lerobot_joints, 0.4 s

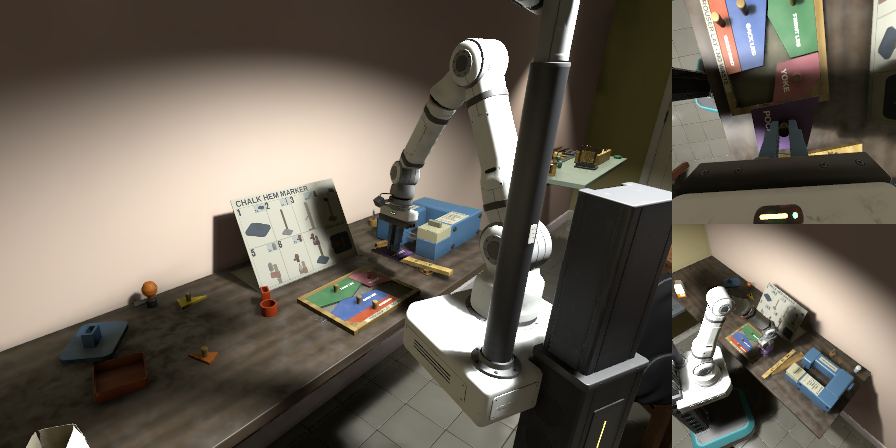R joints -5 19 129 13 34 -114, 443 65 111, -4 13 -99, 95 31 0, 13. Torso joints 549. Base. Camera -535 677 618, 86 -37 -36, -39 -92 1
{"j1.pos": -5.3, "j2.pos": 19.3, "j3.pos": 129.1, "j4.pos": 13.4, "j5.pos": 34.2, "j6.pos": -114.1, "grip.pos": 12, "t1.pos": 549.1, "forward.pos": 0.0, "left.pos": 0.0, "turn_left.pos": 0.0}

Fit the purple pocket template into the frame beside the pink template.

{"j1.pos": -12.3, "j2.pos": 18.4, "j3.pos": 140.0, "j4.pos": 20.1, "j5.pos": 24.2, "j6.pos": -115.4, "grip.pos": 7, "t1.pos": 549.1, "forward.pos": 0.1, "left.pos": 0.0, "turn_left.pos": 0.0}
